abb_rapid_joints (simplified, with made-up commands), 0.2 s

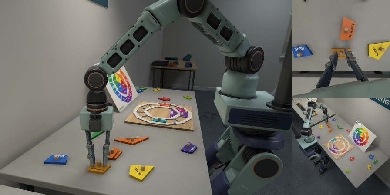R joints -41 56 -11 82 13 43 99, 513 323 35, 0 0 -100, -96 -28 0, 29. Torso joints 376. Base. Camera 260 827 427, 18 -94 -29, -98 -20 4
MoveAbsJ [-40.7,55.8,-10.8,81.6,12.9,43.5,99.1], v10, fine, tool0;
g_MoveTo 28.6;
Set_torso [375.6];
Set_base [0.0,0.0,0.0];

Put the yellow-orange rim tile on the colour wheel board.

MoveAbsJ [-40.6,55.9,-10.7,81.9,13.0,42.9,98.9], v10, fine, tool0;
g_MoveTo 0.0;
Set_base [-0.2,-0.3,0.0];
